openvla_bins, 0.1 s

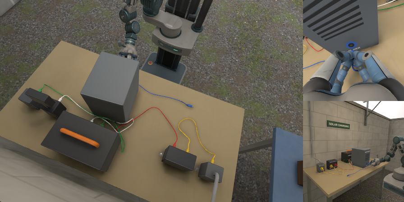R -157 -180 1017, -17 98 6, -33 -11 94, 2, tips 0 -9 159, 10 0 160, 0 13 155, -15 0 155. Base. Camera 922, 9 -42 -90

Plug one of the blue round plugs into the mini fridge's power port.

128 130 127 129 127 128 0 128 128 128 128 128 128 128 128 128 128 128 128 128 128 128
